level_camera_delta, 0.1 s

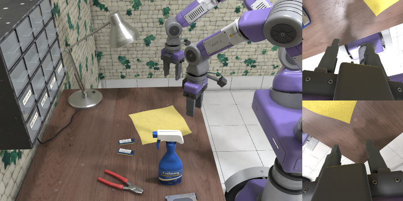R 84 664 1180, 0 100 0, -78 0 63, 51. L 145 636 878, 0 100 0, 54 0 84, 52. Camera 1558, -1 56 83, 100 2 0

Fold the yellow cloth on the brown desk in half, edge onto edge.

R499524493500471500493 L500529529500520500493
